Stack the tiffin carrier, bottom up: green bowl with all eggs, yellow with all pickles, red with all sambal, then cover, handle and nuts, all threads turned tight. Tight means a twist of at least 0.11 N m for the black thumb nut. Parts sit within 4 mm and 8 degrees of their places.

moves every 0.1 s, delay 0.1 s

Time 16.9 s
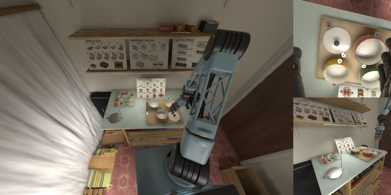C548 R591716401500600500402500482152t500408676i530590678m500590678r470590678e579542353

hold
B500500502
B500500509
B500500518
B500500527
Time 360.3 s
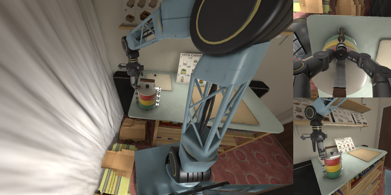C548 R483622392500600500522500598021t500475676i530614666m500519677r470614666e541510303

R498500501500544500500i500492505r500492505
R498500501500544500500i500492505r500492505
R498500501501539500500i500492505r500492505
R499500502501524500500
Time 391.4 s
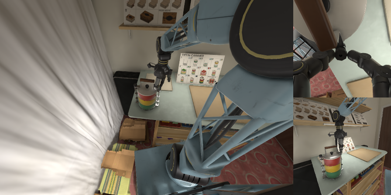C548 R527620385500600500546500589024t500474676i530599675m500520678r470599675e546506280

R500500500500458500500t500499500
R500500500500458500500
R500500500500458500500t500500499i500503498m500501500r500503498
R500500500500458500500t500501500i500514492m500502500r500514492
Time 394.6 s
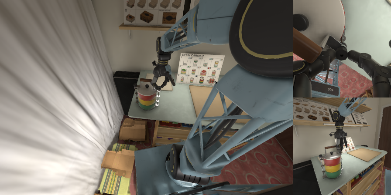C548 R527621384500600500588500547021t500476676i530596676m500520677r470605672e546506280

R500500502500469500500t500499500
R500500501500461500500t500499500m500501500r500498501
R500500501500458500500t500498500i500504498m500502500r500502499
R500500500500458500500i500505497m500502500r500506497
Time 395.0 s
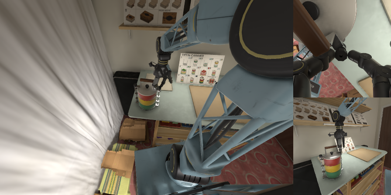C548 R527621385500600500558500582024t500474676i530598675m500521678r470599676e546506280

R501500500500458499500
R501500500500458499500t500500499
R500500500500458500500r500501499
R499500500499458500500i500506497r500505497
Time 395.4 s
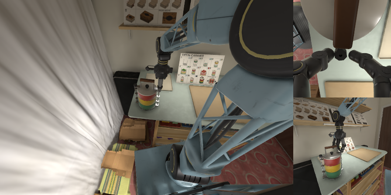C548 R527621385501600501508499600027t500472676i530602673m500523678r470605672e546506280

R500500500499459500500i500511493m500501500r500510494
R500500500500459500500i500510494
R500500500500466500500
R500500499500481500500i500505497r500504497
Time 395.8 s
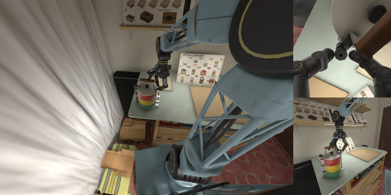C548 R527621385500600500444500583028t500472675i530612667m500524678r470613667e546506280

Ri500507495r500506495
Ri500508494m500501500r500509493
Ri500507494r500508493
R500500500500503500500t500502500i500505495m500498500r500508493
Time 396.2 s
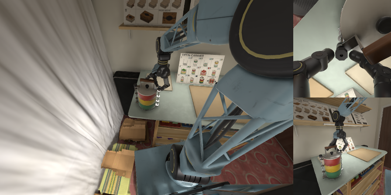C548 R527621385500600500436500577028t500473675i530619662m500524678r470616664e546506280

R500500500500507500500t500504500m500496500
R500499500500515500500
R501499500500528500500t500504500m500496500
R501500500500538500500t500501500m500499500
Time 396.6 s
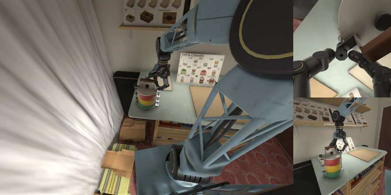C548 R527621385500600500445500583024t500475676i530620661m500522678r470621660e546506280

R500500500500542500500t500503499i500503497m500495498r500501499
R499500500500542500500t500506498i500499501m500490496r500497503
R500500500500541500500i500495504m500490496r500493506
R500500500500541500500t500508498i500494505m500490497r500491507
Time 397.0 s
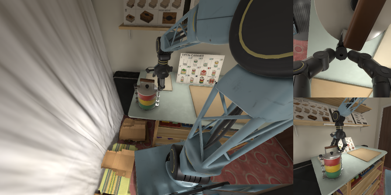C548 R527621385500600500499500600022t500475676i530618663m500520677r470620661e546506280

R499500500500542500500i500493505r500492506
R499499500501542500500i500494504r500494504
R500499501501541500500r500496503
R500500501500541500500r500496503
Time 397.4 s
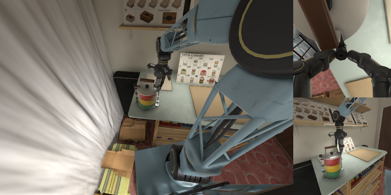C548 R527621384500600500562500578021t500476676i530607671m500520677r470610669e546506280

R500500501500537500500i500502498r500495503
R500500501501522500500t500508497r500499501
hold
Rr500499500
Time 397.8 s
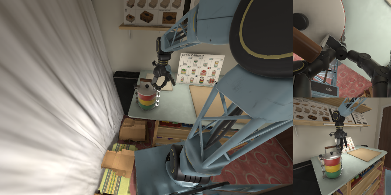C548 R528621384500600500588500547021t500476676i530603673m500519677r470606672e546506280

Rr500499500
R500499502500498500500t500505498i500504498m500494498
R500500502500495500500t500501500i500501499m500498500r500502499
R500500502499488501500t500499500i500501500m500501500r500501500
